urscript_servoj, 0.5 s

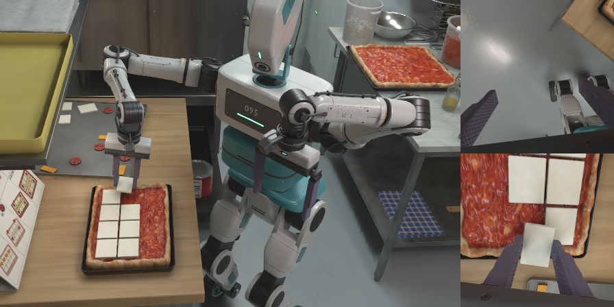R joints 102 51 -99 113 91 -90 21, 436 -242 73, 7 -9 -99, 64 -76 11, 45. L joints -25 135 49 94 131 -99 36, 407 287 303, 0 0 -100, 0 -100 0, 128. Torso joints 326. Base. Camera 1241 739 1114, -65 -48 -59, -63 77 7
servoj([1.7840, 0.8962, -1.7309, 1.9700, 1.5928, -1.5709, 0.3609]) # right
rq_move(164) # right
servoj([-0.4396, 2.3598, 0.8534, 1.6462, 2.2933, -1.7230, 0.6357]) # left
rq_move(0) # left
set_torso([0.326])
set_base([0.000, 0.000, 0.0000])

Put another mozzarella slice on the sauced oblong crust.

servoj([1.7700, 0.8182, -1.7544, 1.9606, 1.5724, -1.5187, 0.3277]) # right
rq_move(168) # right
servoj([-0.4397, 2.3596, 0.8537, 1.6445, 2.2942, -1.7238, 0.6346]) # left
